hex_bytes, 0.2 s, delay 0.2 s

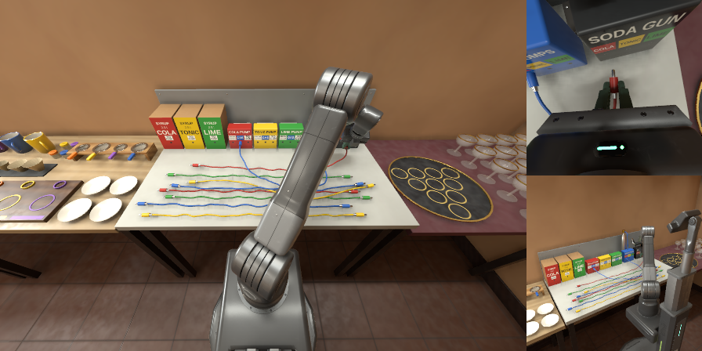R 420 535 724, 6 91 42, 99 0 -14, 14. Base. Head 0 46. Camera 600, 0 72 70, 100 0 0

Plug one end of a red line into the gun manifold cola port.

83C7F9872826805795FFF800800800800800
